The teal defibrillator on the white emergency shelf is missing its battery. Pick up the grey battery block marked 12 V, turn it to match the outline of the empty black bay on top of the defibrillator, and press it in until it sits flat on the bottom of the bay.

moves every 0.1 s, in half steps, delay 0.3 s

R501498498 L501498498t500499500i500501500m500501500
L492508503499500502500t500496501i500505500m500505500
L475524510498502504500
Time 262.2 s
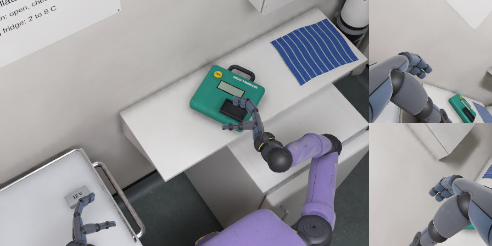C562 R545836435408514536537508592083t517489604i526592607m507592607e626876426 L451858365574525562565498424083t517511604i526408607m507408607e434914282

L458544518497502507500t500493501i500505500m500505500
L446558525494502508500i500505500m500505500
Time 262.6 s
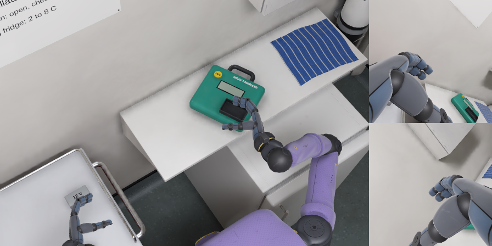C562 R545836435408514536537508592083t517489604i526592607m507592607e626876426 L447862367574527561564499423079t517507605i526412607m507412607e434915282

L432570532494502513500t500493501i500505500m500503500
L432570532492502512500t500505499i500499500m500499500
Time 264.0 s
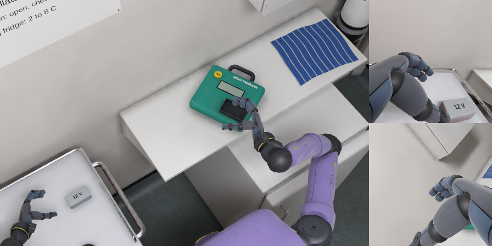C562 R545836435408514536537508592083t517489604i526592607m507592607e626876426 L397917391568555548557501418069t517502606i526417607m507417607e434910300

L519532511
L510514503
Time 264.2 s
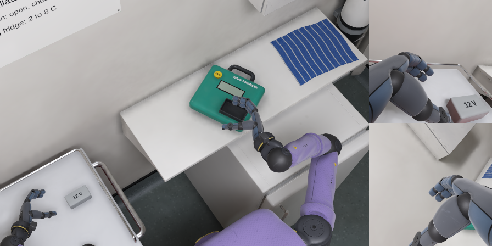C562 R545836436408514536537508592083t517489604i526592607m507592607e626876426 L396924394567557548557502418069t517502606i526417607m507417607e434908305

hold
hold
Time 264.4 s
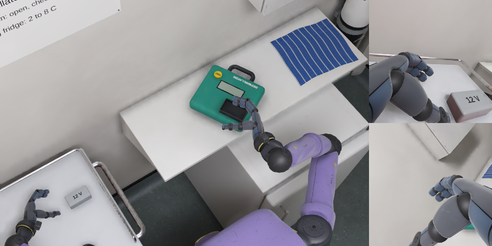C562 R545836435408514536537508592083t517489604i526592607m507592607e626876426 L398929396567557548557502418069t517502606i526417607m507417607e436910307

hold
hold
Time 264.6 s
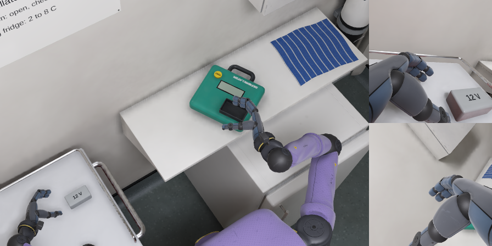C562 R545836435408514536537508592083t517489604i526592607m507592607e626876426 L398931397567557548557502418069t517502606i526417607m507417607e437911307

hold
L504492497
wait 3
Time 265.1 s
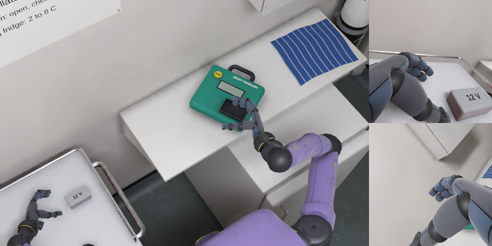C562 R545836435408514536537508592083t517489604i526592607m507592607e626876426 L398931397567557548557502418069t517502606i526417607m507417607e437911307

L521498501
L540500504
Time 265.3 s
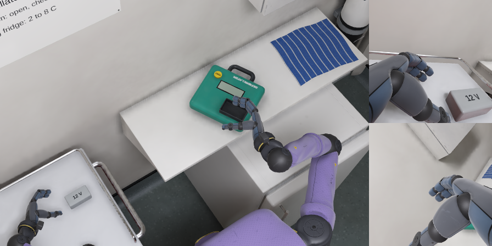C562 R545836435408514536537508592083t517489604i526592607m507592607e626876426 L399930397567557548557502418069t517502606i526417607m507417607e437911307

L550502506500502500500
L549504508
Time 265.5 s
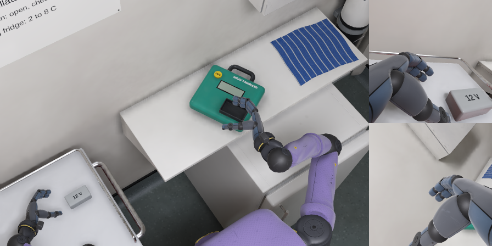C562 R545836435408514536537508592083t517489604i526592607m507592607e626876426 L399930397567557548557502418069t517502606i526417607m507417607e437911306

L541510511
L532516511
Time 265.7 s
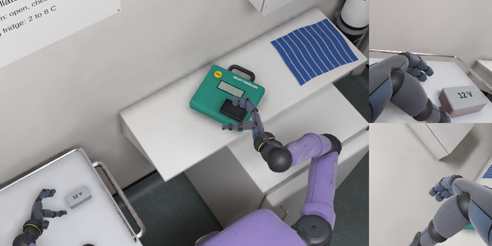C562 R545836435408514536537508592083t517489604i526592607m507592607e626876426 L404931397567557548557502418069t517502606i526417607m507417607e438914305

L523516509
L517514506
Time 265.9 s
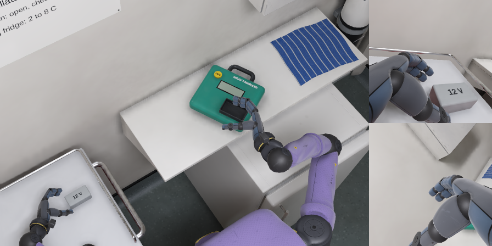C562 R545836435408514536537508592083t517489604i526592607m507592607e626876426 L409932399567558547557502418069t517502606i526417607m507417607e440917303

L510506503
hold
